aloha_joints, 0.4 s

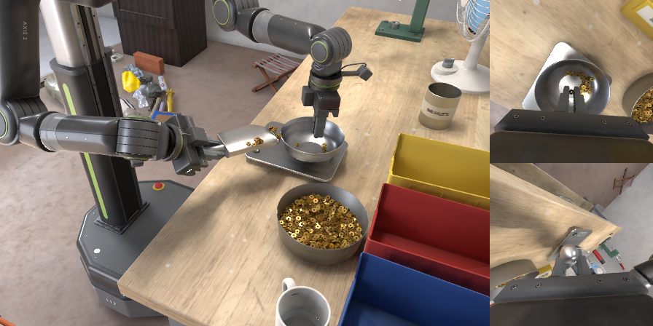R joints -1 23 104 73 -77 -31, 439 -193 103, 27 78 -57, -66 58 48, 17. L joints 48 -16 48 -6 -94 -128, 603 1 80, -1 0 -100, 50 -86 0, 8. Torso joints 810. Camera 796 -787 644, -34 69 -64, 90 44 0
[0.831, -0.274, 0.845, -0.108, -1.649, -2.242, 0.07, -0.026, 0.394, 1.807, 1.279, -1.344, -0.543, 0.16, 0.810]

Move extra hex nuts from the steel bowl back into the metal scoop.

[0.836, -0.296, 1.016, -0.127, -1.828, -2.248, 0.07, -0.026, 0.395, 1.807, 1.280, -1.343, -0.544, 0.00, 0.810]
